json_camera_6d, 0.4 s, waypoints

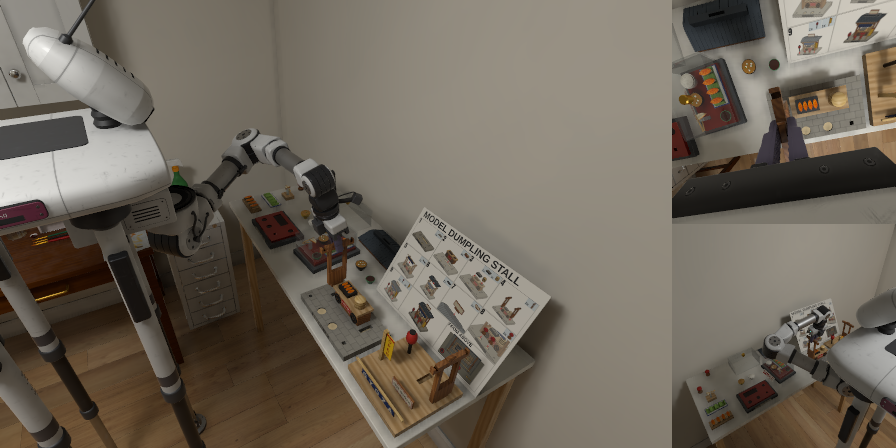R 4 60 1083, 21 73 65, 50 49 -72, 11. Base. Camera 862, 1 -83 -56
{"arm": {"position": [0.004, 0.060, 1.083], "rotation": [0.842, -0.469, 0.265, 0.498, 0.490, -0.715], "gripper": 0.011}, "base": [0.000, 0.000, 0.000]}

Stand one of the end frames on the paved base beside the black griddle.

{"arm": {"position": [0.005, 0.081, 1.101], "rotation": [0.843, -0.467, 0.266, 0.498, 0.491, -0.715], "gripper": 0.000}, "base": [0.000, 0.000, 0.000]}
